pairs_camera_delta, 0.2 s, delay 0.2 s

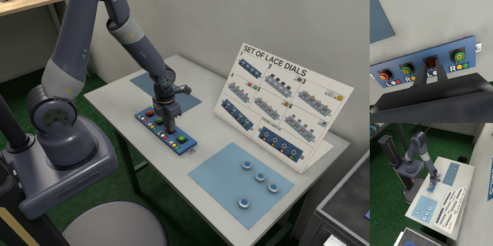R -59 12 1015, 6 75 66, 64 47 -60, 24. Base. Camera 710, -6 -75 -65

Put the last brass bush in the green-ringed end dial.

position x=-5 y=-29 z=-1 rotation rx=+0.1 ry=+0.0 rz=+0.0 | base forward=+0 left=+0 turn_left=+0.0
